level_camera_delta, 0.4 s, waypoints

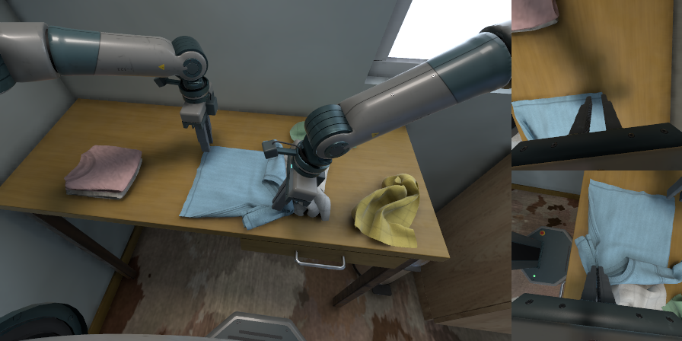R 55 541 306, -26 97 3, 12 0 99, 4. L -142 537 503, 0 100 0, 13 0 99, 23. Base. Head 7 53. Camera 1413, 0 80 60, 100 0 0

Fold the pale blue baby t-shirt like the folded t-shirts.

R500500500500500500501 L500519500 B500500500 E500500
